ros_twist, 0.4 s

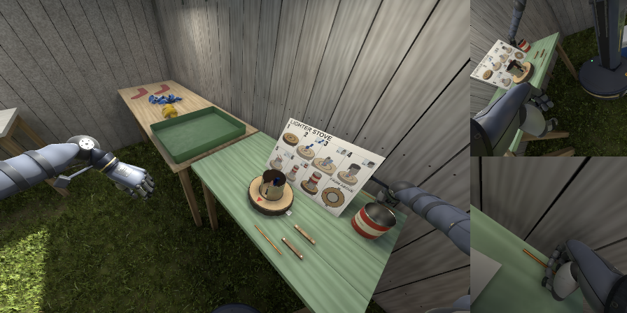R 492 -719 -5, 0 0 -100, 55 -83 0, 0, tips 18 38 105, 19 54 107, 6 44 65, -9 40 59, -21 39 53. L 490 298 178, 1 3 -100, 23 97 3, 23, tips 15 -28 124, 21 -66 125, 4 -66 125, -12 -67 122, -27 -69 110. Base. Camera 134 -7 651, 75 -7 -65, -9 -100 0

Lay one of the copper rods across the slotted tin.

right_twist: {linear: {x: -0.004, y: -0.003, z: 0.027}, angular: {x: 0.00, y: 0.00, z: 0.00}}
right_gripper: {position: 0.000}
right_thumb: {thumb_x: 0.000, thumb_y: 0.000, thumb_z: 0.000}
right_index: {index_x: 0.000, index_y: -0.004, index_z: -0.001}
right_middle: {middle_x: 0.000, middle_y: 0.003, middle_z: -0.004}
right_ring: {ring_x: -0.002, ring_y: 0.002, ring_z: 0.000}
right_little: {little_x: 0.000, little_y: 0.000, little_z: 0.000}
left_twist: {linear: {x: 0.000, y: 0.000, z: 0.000}, angular: {x: 0.00, y: 0.00, z: 0.00}}
left_gripper: {position: 0.024}
left_thumb: {thumb_x: 0.000, thumb_y: 0.000, thumb_z: 0.000}
left_index: {index_x: 0.000, index_y: 0.000, index_z: 0.000}
left_middle: {middle_x: 0.000, middle_y: 0.000, middle_z: 0.000}
left_ring: {ring_x: 0.000, ring_y: 0.000, ring_z: 0.000}
left_little: {little_x: 0.000, little_y: 0.000, little_z: 0.000}
cmd_vel: {linear: {x: 0.000, y: 0.000}, angular: {z: 0.000}}
